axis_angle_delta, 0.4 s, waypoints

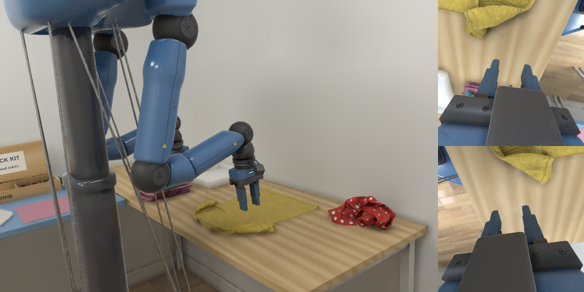R 298 -198 932, 9 0 -100, 100 0 9, 39. L 301 222 932, 9 0 -100, -100 1 -9, 41. Base. Camera -458 -1127 1368, 57 80 -20, 81 -59 -7

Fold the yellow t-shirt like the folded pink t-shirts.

right position: 0.0 0.0 0.0
left position: 0.0 0.0 0.0
base: 0.0 -0.4 1.6
